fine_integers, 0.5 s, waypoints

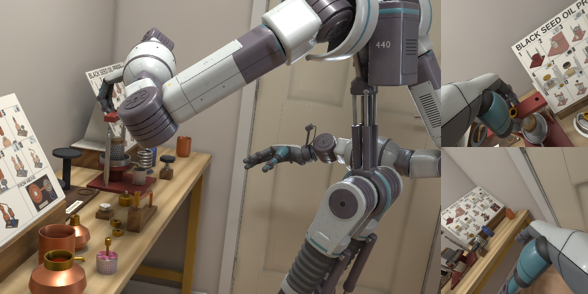R 390 -166 67, 37 83 -42, 87 -46 -16, 119, tips 21 -14 152, 30 130 154, 6 130 154. L 675 239 242, -1 -1 -100, -87 -50 1, 28, tips 21 -33 153, 34 -82 154, 8 -82 154. Base. Camera -663 1419 634, 59 -76 -26, -77 -63 11
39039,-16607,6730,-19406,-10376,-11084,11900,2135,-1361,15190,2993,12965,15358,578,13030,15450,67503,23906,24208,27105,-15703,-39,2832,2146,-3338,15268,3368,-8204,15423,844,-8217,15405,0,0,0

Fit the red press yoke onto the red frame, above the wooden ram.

38987,-16606,6788,-19397,-10384,-11096,11900,2124,-1353,15192,2996,12954,15362,572,13022,15453,67885,24118,23093,27154,-15714,53,1371,2359,-5713,14560,3229,-7035,15104,787,-7069,14979,-8,-11,1
